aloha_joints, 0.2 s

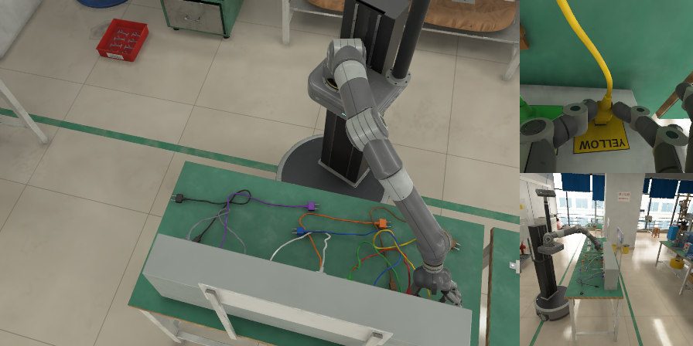R joints -39 70 35 71 -77 36 -30, 484 674 867, 27 36 -89, -56 81 16, 16, tips 0 -22 175, 30 93 177, 0 17 177, -30 94 177. Torso joints 843. Base. Camera 1091 554 2471, -35 -35 -87, -64 77 -5
[-0.676, 1.217, 0.611, 1.240, -1.352, 0.620, -0.519, 0.11, 0.000, -0.022, 0.175, 0.030, 0.093, 0.177, 0.000, 0.017, 0.177, -0.030, 0.094, 0.177, 0.843, 0.000, 0.000, 0.000]

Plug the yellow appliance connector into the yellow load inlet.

[-0.674, 1.235, 0.619, 1.204, -1.340, 0.631, -0.555, 0.01, 0.000, -0.004, 0.168, 0.030, 0.094, 0.176, 0.000, -0.008, 0.166, -0.030, 0.094, 0.177, 0.843, 0.000, 0.000, 0.000]
